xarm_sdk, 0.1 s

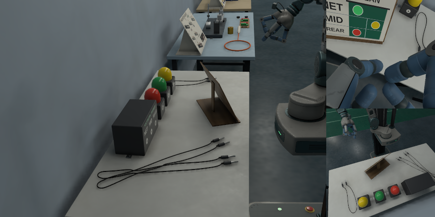R 165 -410 335, 68 0 -73, -30 -91 -28, 6, tips 0 -8 158, 20 0 125, 0 17 127, -20 0 125. Base. Camera 486 1364 833, 10 -89 -44, -99 -8 -6
arm.set_servo_cartesian([165.0, -410.2, 335.1, -159.4, -38.4, -31.6])
arm.set_gripper_position(32)
arm.move_thumb(0.0, -8.0, 158.1)
arm.move_index(20.2, 0.0, 124.8)
arm.move_middle(0.0, 17.1, 127.1)
arm.move_ring(-20.2, 0.0, 124.8)
base.move(0.0, 0.0, 0.0)

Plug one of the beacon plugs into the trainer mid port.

arm.set_servo_cartesian([165.1, -410.3, 335.1, -159.4, -38.4, -31.5])
arm.set_gripper_position(51)
arm.move_thumb(0.0, -16.9, 157.6)
arm.move_index(20.3, 0.0, 125.0)
arm.move_middle(0.0, 12.2, 129.1)
arm.move_ring(-20.3, 0.0, 125.0)
